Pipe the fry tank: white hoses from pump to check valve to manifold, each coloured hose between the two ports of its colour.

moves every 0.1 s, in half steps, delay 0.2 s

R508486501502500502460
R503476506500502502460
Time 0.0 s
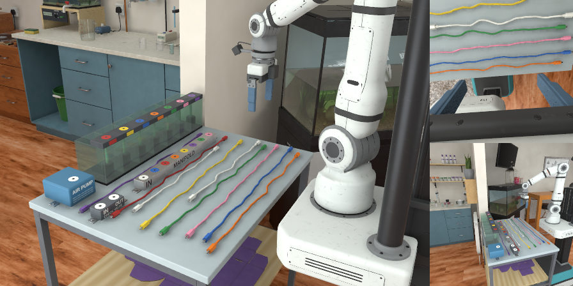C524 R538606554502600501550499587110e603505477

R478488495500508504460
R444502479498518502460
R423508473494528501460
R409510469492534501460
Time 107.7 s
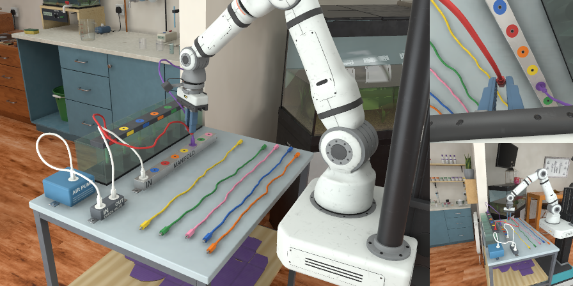C524 R484631566489599496444497583014e565515511

R478538467471504527500
R476550469471504527500
R477562471470504529500
R481568472472504529500
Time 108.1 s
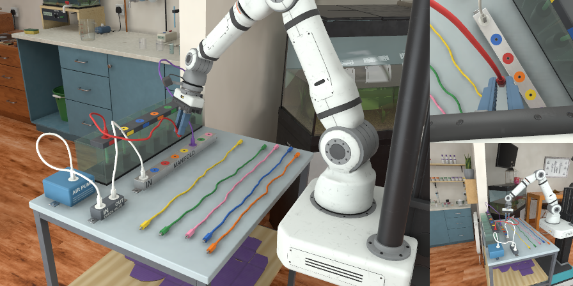C524 R475635564468593481446499584014e562518517

R487570472473504525500
R495568473475504521500
R505564474482502516500
R515556476487502508500
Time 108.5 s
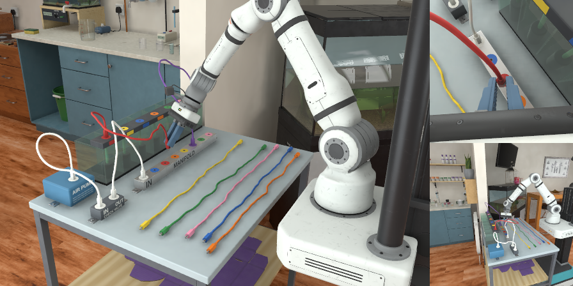C524 R467645563450581469449501586014e556526526

R519538476
R521524476494500497500
hold
hold
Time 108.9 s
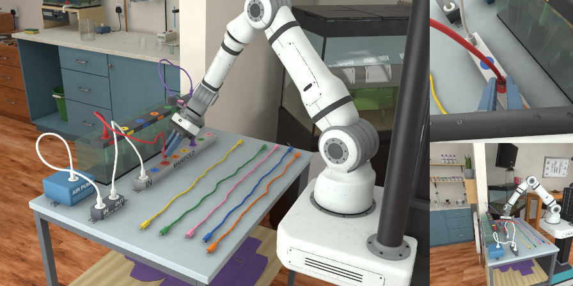C524 R466651563445577467449501586014e553530530

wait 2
R525516477
R527520477494500497500
R527526477
R525528475
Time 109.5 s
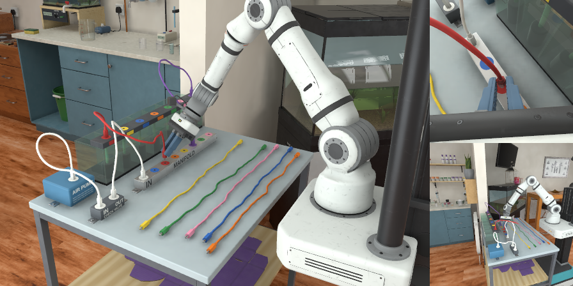C524 R466651563445577467449501586014e553530530

R523526477
R523526477
R523526477
R523528477
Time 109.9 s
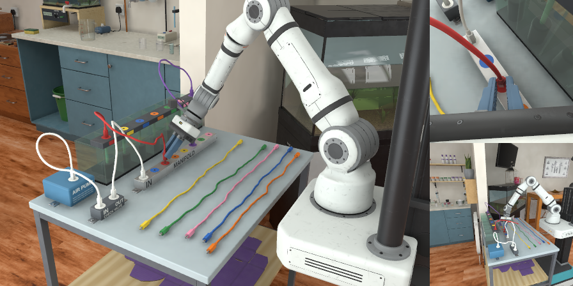C524 R466653563445577467449500586014e552531531

R525528477
R525530477
R525532477
R525534477495500495500
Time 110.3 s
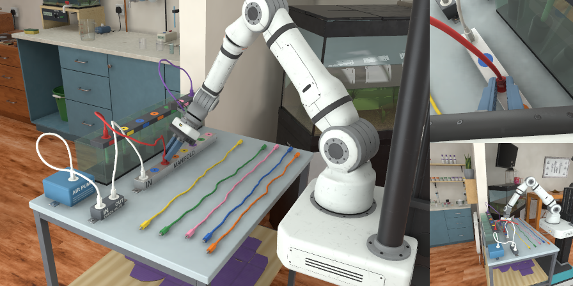C524 R466655563444576467449500586014e552532532

R523534477
R525528477
hold
hold
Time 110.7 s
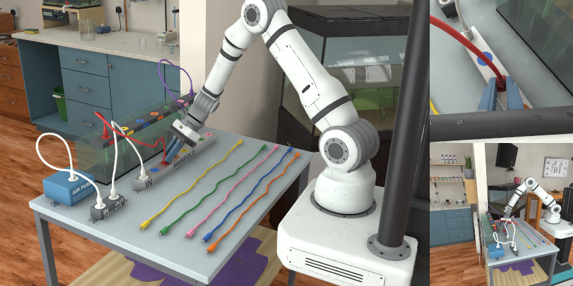C524 R466656563444576467449500586014e551533533

R525522477
R525518477495500493512
hold
hold
hold
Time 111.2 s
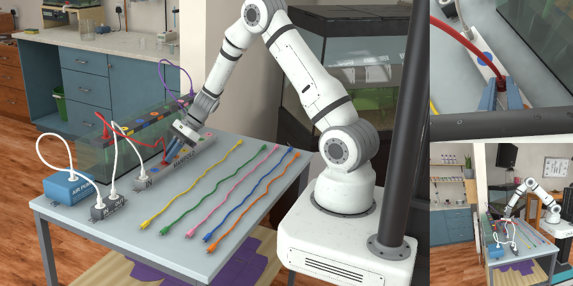C524 R466656563444576467449501586015e551533533

R523512475
hold
R523514477
hold
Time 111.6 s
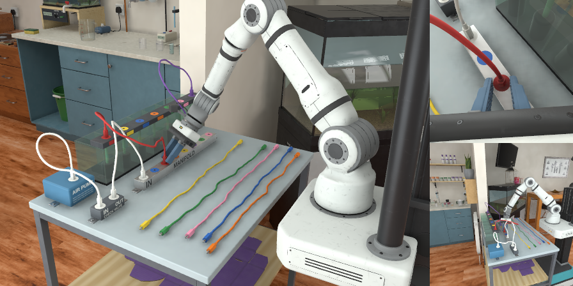C524 R466657563445576467449501586026e551533533

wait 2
R538496484497498496500
R555478495501498494500
R574464503510496487500
R586464506519492480500
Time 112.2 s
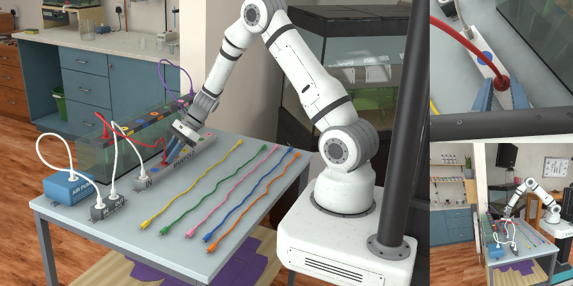C524 R468655564445577467449500586026e554530532

R590468507525490475500
R592472507527490473500
R594478505527492473500
R596484506527492473500
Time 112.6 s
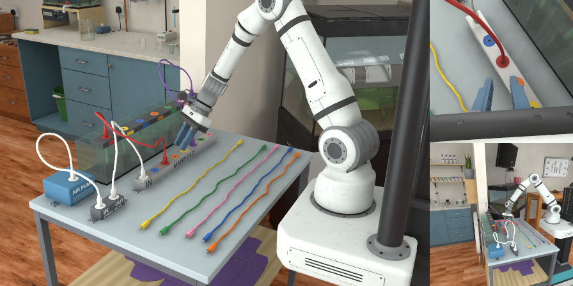C524 R481645569456587479444492583026e564520523

R598492506527492473500
R600498506525492473500
R600502508525492473500
R600504508528492471500
